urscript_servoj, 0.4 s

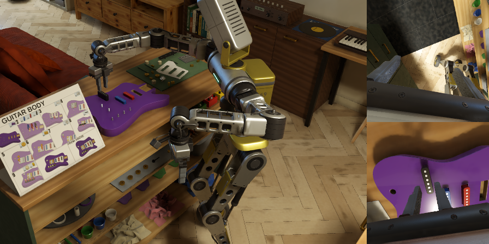R joints 93 40 -96 54 -86 88 69, 574 -344 112, -1 0 -100, -82 -58 0, 28. L joints -15 111 23 99 111 -93 17, 379 432 236, 0 0 -100, 0 -100 0, 110. Torso joints 424. Base. Camera 648 1440 1189, -22 -78 -59, -97 24 4
servoj([1.6249, 0.6948, -1.6741, 0.9512, -1.4943, 1.5437, 1.2060]) # right
rq_move(190) # right
servoj([-0.2669, 1.9426, 0.3970, 1.7318, 1.9418, -1.6172, 0.2933]) # left
rq_move(0) # left
set_torso([0.424])
set_base([0.000, 0.000, 0.0000])

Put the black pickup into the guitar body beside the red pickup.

servoj([1.5654, 0.6921, -1.6830, 0.9491, -1.5123, 1.4763, 1.2172]) # right
set_base([0.000, 0.000, 0.0001])
